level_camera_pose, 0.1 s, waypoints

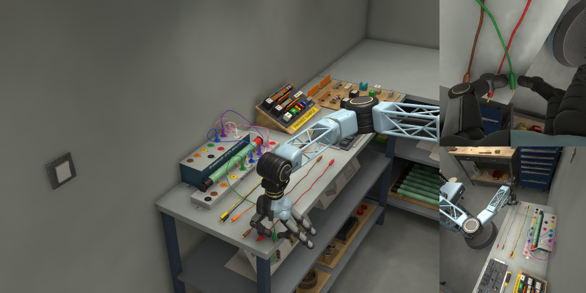R 109 1095 1188, 0 100 1, 96 0 -28, 17, tips 0 -21 157, 30 124 157, 0 19 160, -30 123 159. Base. Camera 1099, -4 52 85, 100 7 0
R527774547500600501596500472017t500500500i500500500m500500500r500500500 B500500500

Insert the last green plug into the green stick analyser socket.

R527773547500600501596500472007t500504500m500495500r500503498
